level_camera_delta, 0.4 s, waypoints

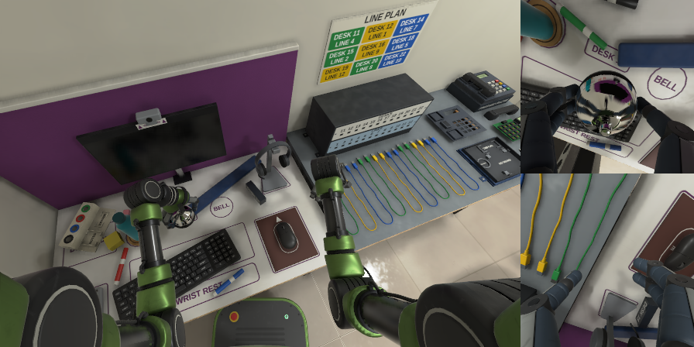R 236 804 449, 1 100 0, -59 1 -81, 72, tips 0 -45 145, 12 44 147, -12 44 147. L -279 807 340, -7 100 -4, 77 8 63, 76, tips 0 47 145, 12 -46 146, -12 -47 146. Base. Head 0 57. Camera 1689, 0 84 54, 100 0 0

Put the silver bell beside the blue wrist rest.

R500500500500500500501t500499500i500500500m500500500 L594564576504507494485t500474496i500523498m500522498 B500500500 E500500
